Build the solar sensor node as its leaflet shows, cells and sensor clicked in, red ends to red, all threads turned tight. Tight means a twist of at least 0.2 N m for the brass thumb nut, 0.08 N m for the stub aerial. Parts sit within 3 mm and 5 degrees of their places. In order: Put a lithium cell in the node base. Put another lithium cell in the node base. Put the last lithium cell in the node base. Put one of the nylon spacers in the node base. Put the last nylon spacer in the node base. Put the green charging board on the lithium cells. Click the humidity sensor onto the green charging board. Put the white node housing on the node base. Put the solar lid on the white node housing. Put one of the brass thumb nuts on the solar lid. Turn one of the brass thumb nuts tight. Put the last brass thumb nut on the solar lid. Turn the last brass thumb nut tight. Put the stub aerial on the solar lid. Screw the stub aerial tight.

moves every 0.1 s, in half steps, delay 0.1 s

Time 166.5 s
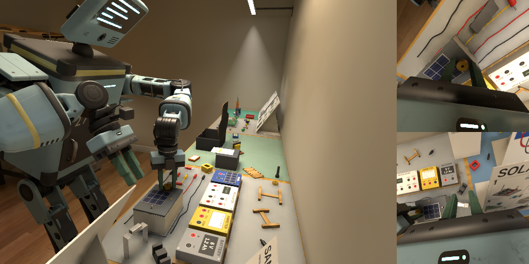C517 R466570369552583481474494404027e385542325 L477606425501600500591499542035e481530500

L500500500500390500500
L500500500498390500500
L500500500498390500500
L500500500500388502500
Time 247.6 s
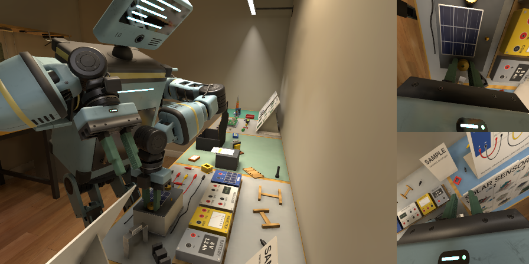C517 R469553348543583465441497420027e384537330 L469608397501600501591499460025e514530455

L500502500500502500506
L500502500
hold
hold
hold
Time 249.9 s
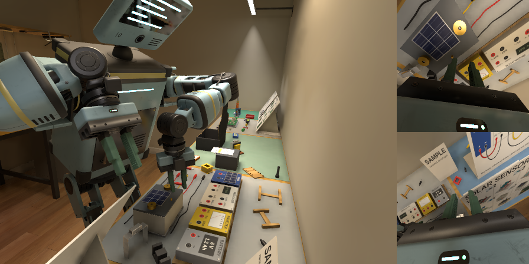C517 R469553348543583465441497420027e384537330 L489599412512599503590488541028e526520469

L530502522498464494500
L530500522498464494500
L529500523498464494500
L530500522496464495500
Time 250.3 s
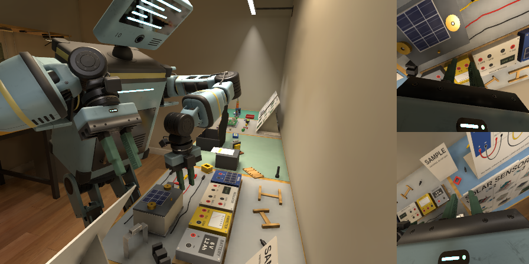C517 R469553348543583465441497420027e384537330 L496599417515599504575486564028e529519474

L530502522496464495500
L531502524495464493500
L530502522495464493500
L530500522495464493500
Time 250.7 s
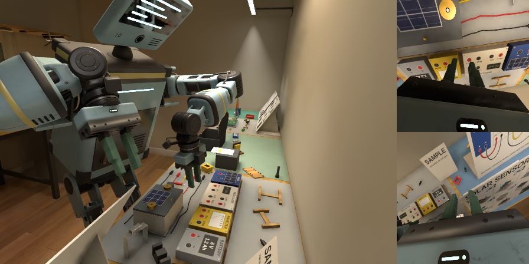C517 R469553348543583465441497420027e384537330 L502600422518598505555485583028e532519479

L529500523495464493500
L530500522495464493500e509490522
L530500522495464493500
L530500522493464494500
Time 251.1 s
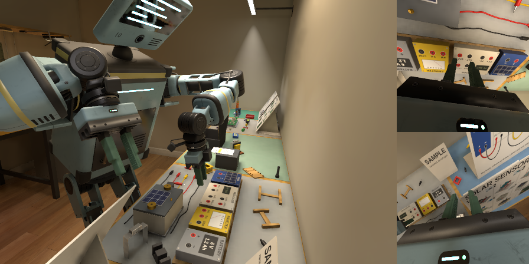C517 R469553348543583465441497420027e384537330 L509600427521598507529487595028e535518484

L530502522493464492500
L530500522493464492500
L530500522493464492500
L530500522493466492500
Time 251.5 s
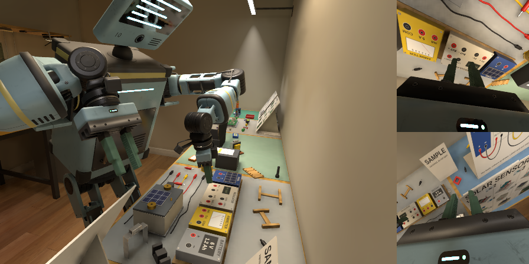C517 R469553348543583465441497420027e384537330 L516600432524597508502492600028e537517490

L530502522493466492500
L529502523493464492500
L530500522493464492500
L530500522493464492500
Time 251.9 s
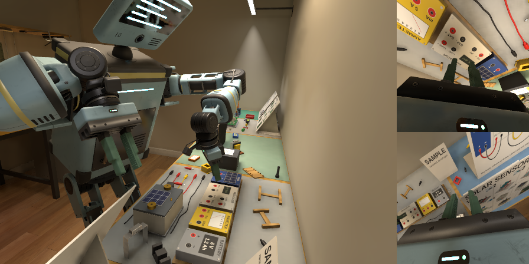C517 R469553348543583465441497420027e384537330 L522600436528596509475498597028e539517495

L530500522493464492500
L529500523493466492500
L530500522493466492500e504496522
L530502522491466493500e503496523
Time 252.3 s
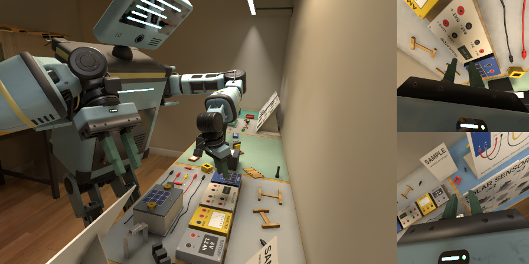C517 R469553348543583465441497420027e384537330 L529600441531595511451506587028e540518501

L528500521491468493500
L517500515493480494500
L505502507499492498500
hold
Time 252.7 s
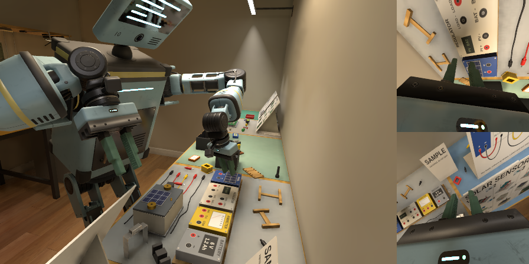C517 R469553348543583465441497420027e384537331 L534600446533594512434514573028e541518506

hold
L512500508496486495500
L524502518491472493500
L530502522488466492500
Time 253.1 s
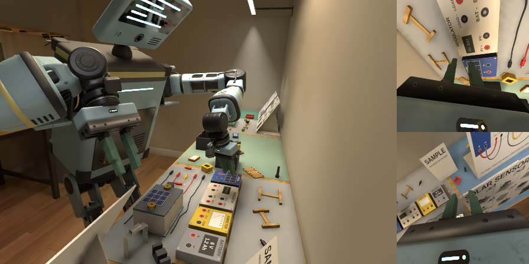C517 R469553347543583465441497420027e384537330 L535600446533593513430515570028e541518506

L530500522488466492500
L530500522489466489500
L530500522489466489500
L530500522487466490500
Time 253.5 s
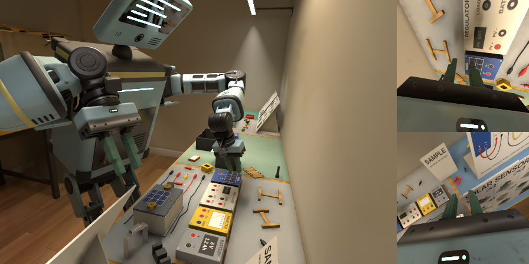C517 R469553348543583465441497420027e384537331 L542600451536592513416526549028e542519512

L530500522487466490500
L530500522487466490500
L530500522487468490500
L530500522487468490500
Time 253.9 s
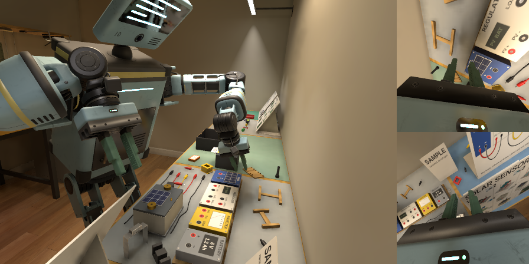C517 R469553348543583465441497420027e384537330 L548600456539591514409536523028e542520518

L530500522487466490500e500500522
L530500522487466490500
L530500522487468490500
L530502522487468490500
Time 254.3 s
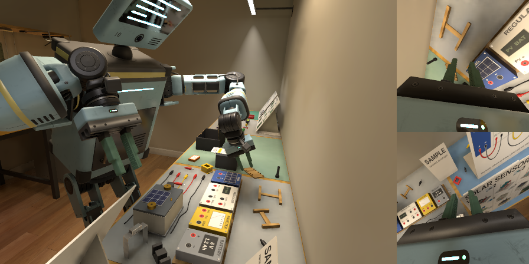C517 R469553348543583465441497420027e384537330 L555600461542589516410543496028e542521523

L529502523487466490500
L530500522485466489500
L530498522485468489500
L530500522485468489500
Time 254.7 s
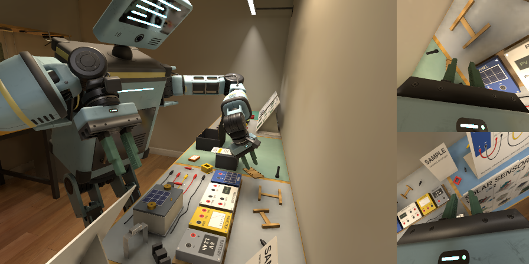C517 R469553348543583465441497420027e384537330 L561600466545588518418548470028e542523528

L529502523486468491500
L530502522485468489500
L530500522485468489500
L530498522485468489500e498500516
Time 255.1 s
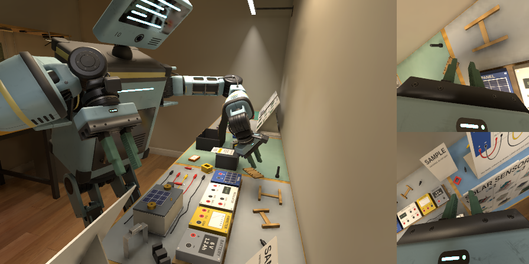C517 R469553348543583465441497420027e384537330 L568600471548586519432549445028e541525533

L530500522485470489500
L530500522482470488500
L530500522482470488500
L530500521482470488500
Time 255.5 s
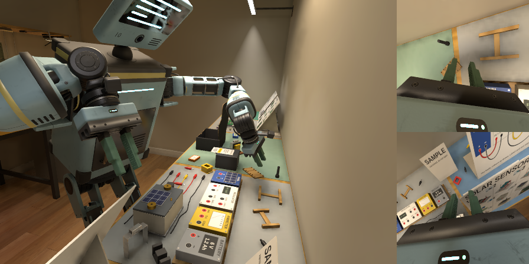C517 R469553348543583465441497420027e384537330 L574600476550584520452546426028e540526537

L530500521482470488500
L530500522482470488500
L530500522482470488500
L529500523482470488500
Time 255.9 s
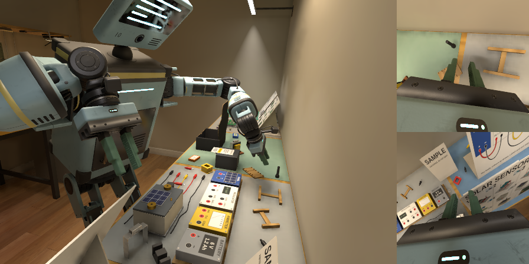C517 R469553348543583465441497420027e384537330 L581600480553582520474538411028e539528541

L529500523482470488500
L530500522482470488500
L530500522482470488500e498502505
L530500522482470488500
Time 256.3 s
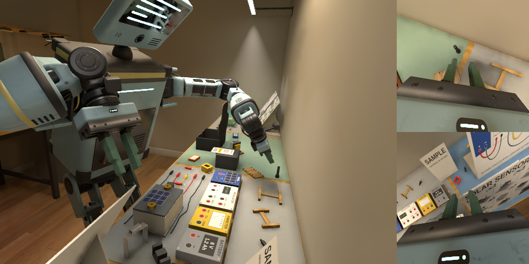C517 R469553348543583465441497420027e384537330 L587600485556580521498527404028e538530544

L530500522482470488500
L529502523483470490500
L529500523482470488500
L528508521484472487500
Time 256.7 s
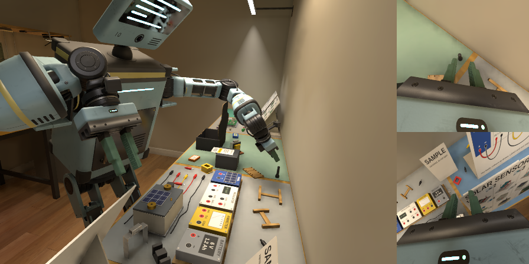C517 R469553348543583465441497420027e384537330 L594601490558578524522513403028e538531546

L524518518486476491500
L515528511491484493500
L509530505494492496500
L503522501
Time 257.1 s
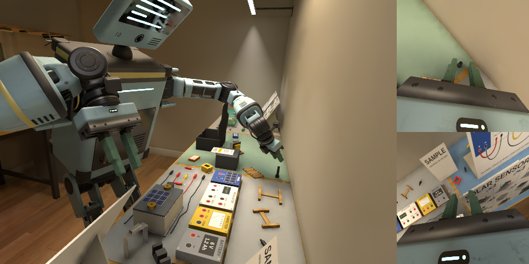C517 R469553348543583465441497420027e384537330 L599604494559576526540501408028e537534546

L500506500500500500500
hold
L500500500
L503502501
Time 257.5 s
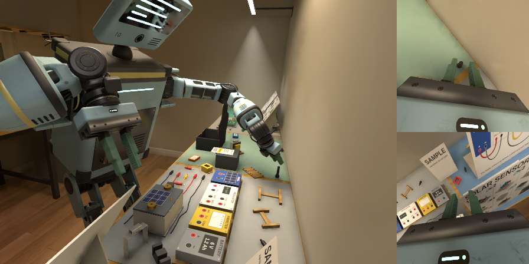C517 R469553348543583465441497420027e384537330 L599607494559576526541500409028e538535545

L509514505
L514526509
L514532507
L510532504
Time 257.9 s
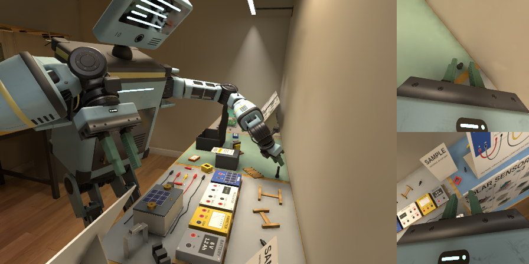C517 R469553348543583465441497420027e384537330 L601610495559576526541500409028e538536545

L505532502e505508485
L503530501
L500528500
L498530501
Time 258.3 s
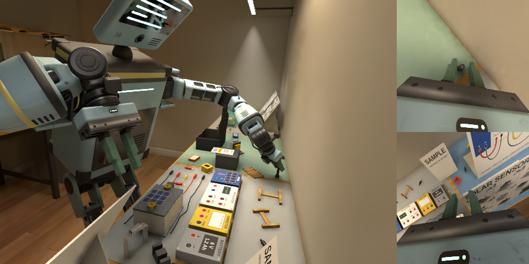C517 R469553348543583465441497420027e384537330 L602616496559576526541500409028e538538542

L500526500
L500522500
L500512500
hold
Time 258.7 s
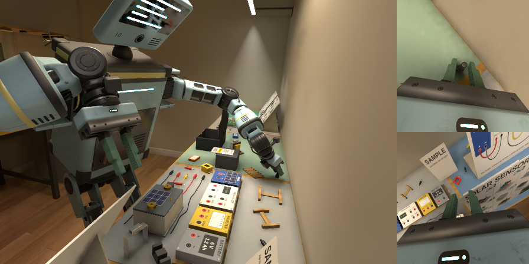C517 R469553348543583465441497420027e384537330 L602622496559576526541500409028e538541541

hold
L500500500500498500472
hold
hold
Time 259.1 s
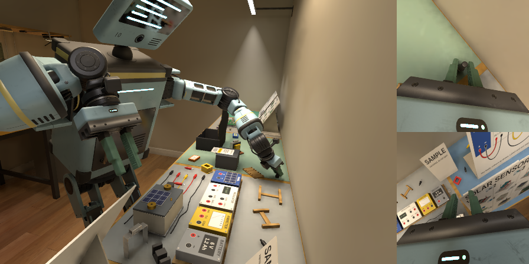C517 R469553348543583465441497420027e384537330 L602622496559576526541500409016e538541540

hold
L501506502
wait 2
L498494505
L494482511
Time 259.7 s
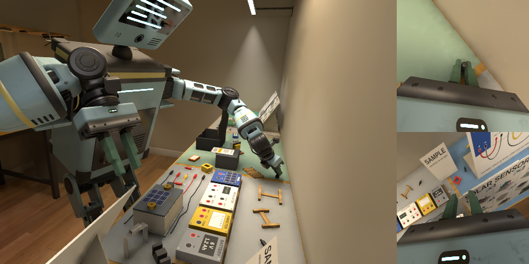C517 R469553348543583465441497420027e384537330 L602622496559576527541500409010e538541540

L484480524
L470488538
L466498546
L471502542
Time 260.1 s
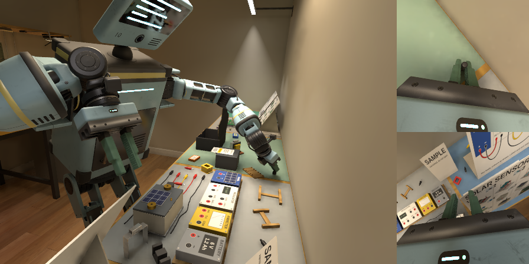C517 R469553348543583465441497420027e384537330 L598619501559576526541500409010e536539547

L481510527
L490516513
L498518505
L500516500
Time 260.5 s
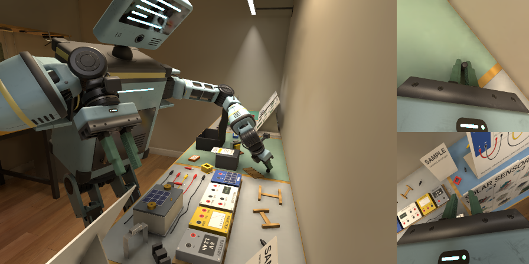C517 R469553348543583465441497420027e384537330 L594621507559576526541499409010e534539553

Le503498492
L498508501501502502517
hold
hold
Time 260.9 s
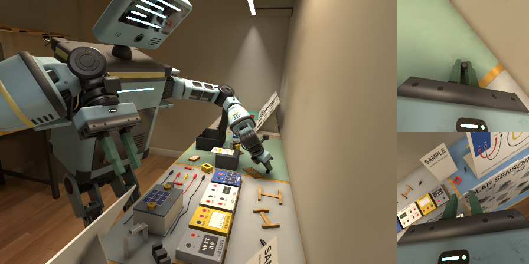C517 R469553348543583465441497420027e384537330 L594622507559576527541500409019e534539552

hold
hold
hold
hold
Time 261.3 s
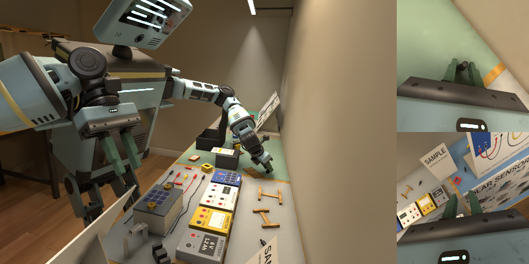C517 R469553348543583465441497420027e384537330 L594623507559576526541500409027e534539552

L500480500
L500458500
L500446500
L499446498499500503500
L500462500494500511500
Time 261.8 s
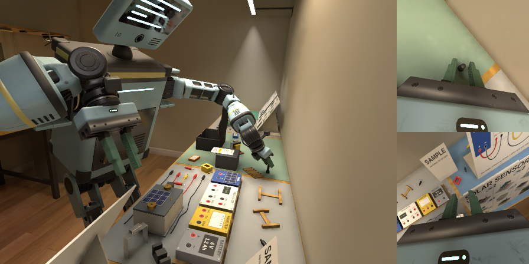C517 R469553348543583465441497420027e384537330 L594615507559576526541500409027e533537555

L500482500489498522500
L500494500488498529500
L499498498485500534500
L497498499485500534500
